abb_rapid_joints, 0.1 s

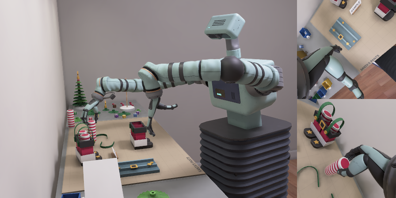R joints 67 54 -37 65 86 -74 27, 689 -331 134, 0 0 -100, 98 20 0, 33, tips 13 16 105, 18 62 105, 4 61 105. L joints 108 44 -87 73 150 -114 74, 515 112 214, -71 18 -68, -66 16 73, 81, tips 12 31 89, 18 -110 89, 4 -111 91. Torso joints 203. Base. Camera 1097 1091 539, -45 -87 -20, -88 47 -3
T_ROB_R: MoveAbsJ [66.6,54.3,-36.9,65.4,85.6,-74.1,27.5], vmax, fine, tool0;
T_ROB_R: g_MoveTo 33.4;
T_ROB_R: Set_thumb [13.1,15.7,104.8];
T_ROB_R: Set_index [17.8,62.3,105.4];
T_ROB_R: Set_middle [3.5,61.2,105.3];
T_ROB_L: MoveAbsJ [108.1,44.1,-87.4,73.1,149.8,-114.3,73.8], vmax, fine, tool0;
T_ROB_L: g_MoveTo 80.6;
T_ROB_L: Set_thumb [12.5,31.3,89.1];
T_ROB_L: Set_index [17.7,-110.1,89.5];
T_ROB_L: Set_middle [3.9,-111.4,90.6];
Set_torso [202.9];
Set_base [0.0,0.0,0.0];

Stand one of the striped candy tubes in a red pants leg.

T_ROB_R: MoveAbsJ [69.7,55.6,-36.4,65.8,88.3,-78.5,29.1], vmax, fine, tool0;
T_ROB_R: g_MoveTo 18.5;
T_ROB_R: Set_thumb [13.9,29.2,102.4];
T_ROB_R: Set_index [17.4,53.8,104.0];
T_ROB_R: Set_middle [3.9,55.8,103.5];
T_ROB_L: Set_thumb [12.7,31.1,89.0];
T_ROB_L: Set_index [17.8,-109.8,90.3];
T_ROB_L: Set_middle [3.9,-111.2,90.7];
